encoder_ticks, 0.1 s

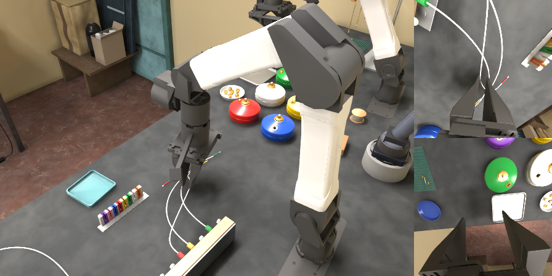R joints 0 30 68 87 87 2, 399 -291 119, -9 5 -100, 4 100 4, 75. L joints 6 7 117 55 91 -73, 343 318 36, 2 2 -100, 98 20 2, 14. Camera 14 746 625, 41 -64 -65, -84 -54 0
2048,2391,2821,3036,3042,2069,75,2112,2126,3382,2671,3084,1219,14

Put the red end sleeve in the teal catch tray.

2048,2391,2821,3036,3042,2069,75,2110,2128,3357,2689,3081,1262,14
